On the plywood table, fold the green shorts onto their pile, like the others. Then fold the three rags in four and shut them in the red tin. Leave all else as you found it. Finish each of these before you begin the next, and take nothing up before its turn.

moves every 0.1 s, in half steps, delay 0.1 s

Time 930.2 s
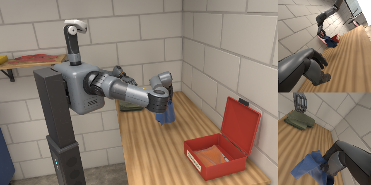C522 R536652578500600499532501595000t515533624i524547624m506549625r487548621e512600467 L473662664526594477430534563025t517474623i525433624m506433624r486433621e370606658

R524488454498522502500
R522488455498522502500
R522488455500522500500
R524488452500524500500
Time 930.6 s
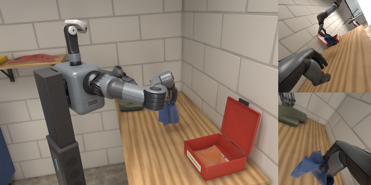C522 R541649568499600499547502588000t515533623i524547624m506549625r487548621e508593460 L473662664525594477430534563025t517474623i525433624m506433624r486433621e370606658

R524488452498524500500
R524488452498522500500
R524490452498522500500
R522488453498524500500
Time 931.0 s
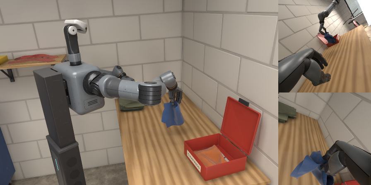C522 R547647558498600498562503578000t515533623i523547624m506549625r487548621e503584454 L473662664526594477430534563025t517474623i525433624m506433624r486433621e370606658

R522488453498524500500
R522490457498522500500
R514494472
R505496489500504500500
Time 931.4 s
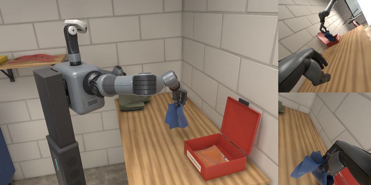C522 R551645549498600497573503569000t515533623i523547624m506549625r487548621e499574452 L473662664526594477430534563025t517474623i525433624m506433624r486433621e370606658

R500500500
hold
hold
hold
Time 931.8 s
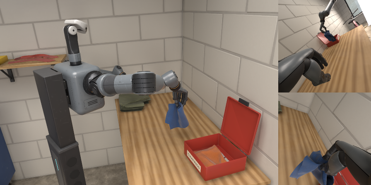C522 R551645549498600497573503568000t515533623i523547624m506549625r487548621e499574452 L473662664525594477430534563025t517474623i525433624m506433624r486433621e370606658

hold
R500500498
hold
hold
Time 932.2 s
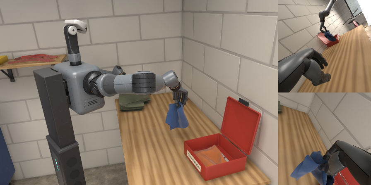C522 R551645549498600497573503568000t515533623i523547624m506549625r487548621e499573452 L473662664525594477430534563025t517474623i525433624m506433624r486433621e370606658

hold
hold
hold
hold
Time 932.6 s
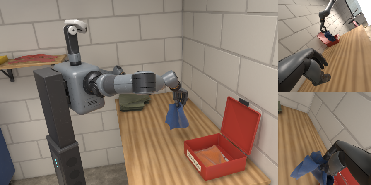C522 R551645549498600497573503568000t515533623i523547624m506549625r487548621e499573452 L473662664525594477430534563025t517474623i525433624m506433624r486433621e370606658

hold
hold
hold
hold
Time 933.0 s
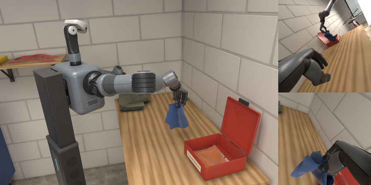C522 R551645549498600497573503568000t515533623i523547624m506549625r487548621e499573452 L473662664525594477430534563025t517474623i525433624m506433624r486433621e370606658

hold
hold
hold
hold
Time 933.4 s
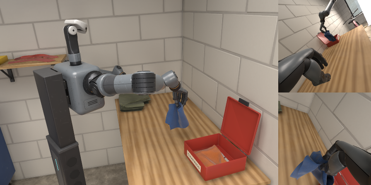C522 R551645549498600497573503568000t515533623i523547624m506549625r487548621e499573452 L473662664525594477430534563025t517474623i525433624m506433624r486433621e370606658

hold
hold
hold
hold
R485508524502492500500
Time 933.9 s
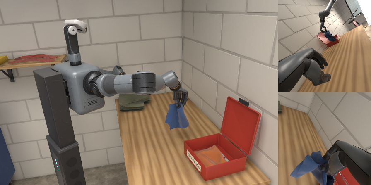C522 R551645549498600497573503568000t515533623i523547624m506549625r487548621e499573452 L473662664525594477430534563025t517474623i525433624m506433624r486433621e370606658

R470518548502486500500
R464524559502482500500e528572514
R466524561502480498500e529566520
R466522559504482497500
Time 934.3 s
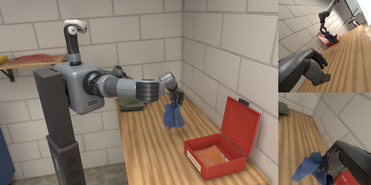C522 R545649559498600498565502576000t515533623i523547624m506549625r487548621e504587455 L473662664525594477430534563025t517474623i525433624m506433624r486433621e370606658

R464522559504482497500
R463522557504482497500
R467522557504482497500
R467522557504482497500
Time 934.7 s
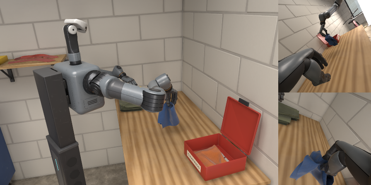C522 R537654572500600501554499584000t515533623i523547624m506549625r487548621e509600462 L473662664525594477430534563025t517474623i525433624m506433624r486433621e370606658

R465522557502482500500
R465522557502482500500
R467524557504482497500
R472528546504486497500
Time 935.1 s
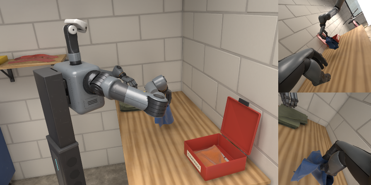C522 R530659584501600502542498591000t515533623i523547624m506549625r487548621e512610472 L473662664525594477430534563025t517474623i525433624m506433624r486433621e370606658

R478534533506490499500
R481536527506494499500
R483536526506494497500
R483536526504494497500
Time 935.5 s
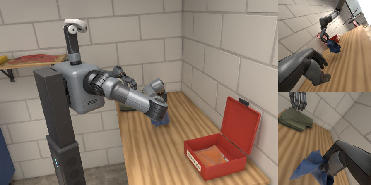C522 R526666592502600506536494593000t515533623i523547624m506549625r487548621e511617477 L473662664525594477430534563025t517474623i525433624m506433624r486433621e370606658

R483536524504494497500
R492528503506494499500
R504518481506492499500
R508514469506490499500
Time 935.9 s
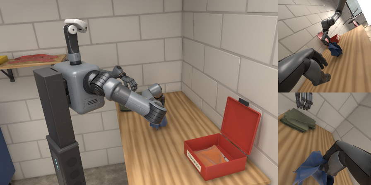C522 R523673595503600509531490595000t515533623i523547624m506549625r487548621e509621477 L473663665525594477430534563025t517474623i525433624m506433624r486433621e370606658

R508514467508490499500t508541479
R508514467506492497500
R506514471506492497500
R506514471506490499500
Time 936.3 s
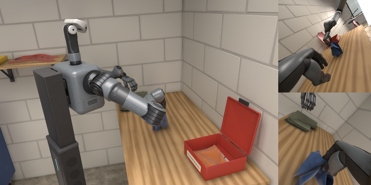C522 R525676588504599514524486596000t515533623i523547624m506549625r487548621e507618469 L473662664525594477430534563025t517474623i525433624m506433624r486433621e370606658

R506516471506490499500
R506518473504490499500
R507522475502488500500
R507520477502488500500
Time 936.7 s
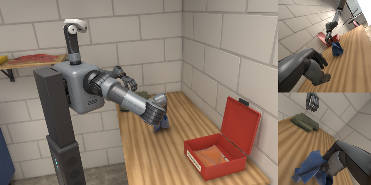C522 R526680582503598518516482597000t515533623i523547624m506549625r487548621e507613465 L473662664526594477430534563025t517474623i525433624m506433624r486433621e370606658

R507522477502490500500
R505522477502490500500
R505520477502488502500
R507520475504488501500
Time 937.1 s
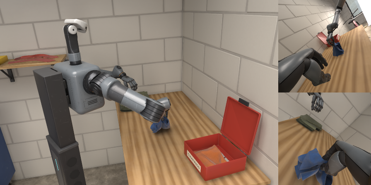C522 R527684578502598519508480598000t514533623i523547624m506549625r487548621e508608464 L473662664525594477430534563025t517474623i525433624m506433624r486433621e370606658

R507522475504488499500
R505522475502488500500
R505520477502490500500
R507520477502490500500
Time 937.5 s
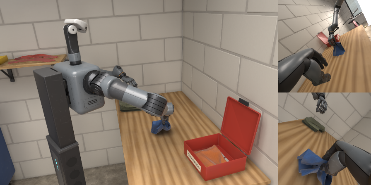C522 R529689572500598522500478598000t514533623i523547624m506549625r487548621e511600465 L473662664525594477430534563025t517474623i525433624m506433624r486433621e370606658

R509522477500490500500
R507520479500490500500
R501522478500490502500
R503522475500490500500
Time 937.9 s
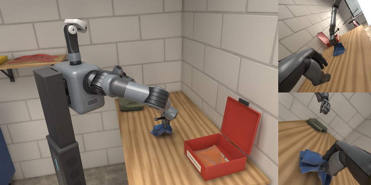C522 R530694568499597523493477597000t514533623i523547624m506549625r487548621e511600466 L473663665525594477430534563025t517474623i525433624m506433624r486433621e370606658

R505522475500488500500
R505522477500488500500
R505522479502490502500
R507522479502490500500
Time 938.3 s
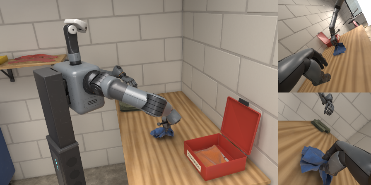C522 R531698563497597523485477596000t514533623i523547624m506549625r487548621e508606463 L473662664526594477430534563025t517474623i525433624m506433624r486433621e370606658

R505522477500490500500
R507518475498490500500
R507516475498492500500
R506516473498492498500
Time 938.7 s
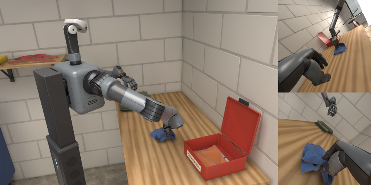C522 R532703557495597523478476595000t514533623i523547624m506549625r487548621e506610463 L473662664525594477430534563025t517474623i525433624m506433624r486433621e370606658

R506516473496492499500e502500500
R506514473496492499500
R507514475496492499500
R507510477
